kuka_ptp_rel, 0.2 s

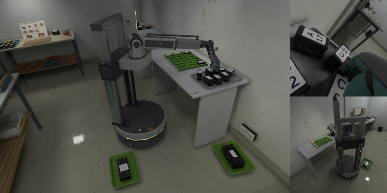R joints -28 81 209 -37 -75 85, 732 250 801, 0 0 -100, 66 -76 0, 91, tips 15 -6 122, 21 99 121, 4 100 123, -13 103 119, -29 98 101. Torso joints 611. Base. Camera 701 -1399 1587, -33 75 -57, 93 35 -8

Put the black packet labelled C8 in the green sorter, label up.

GRIP(83.3)
SET_thumb({thumb_x 0.1, thumb_y -2.8, thumb_z 0.1})
SET_index({index_x 0.0, index_y 2.3, index_z -1.0})
SET_ring({ring_x 0.1, ring_y -2.4, ring_z -0.2})
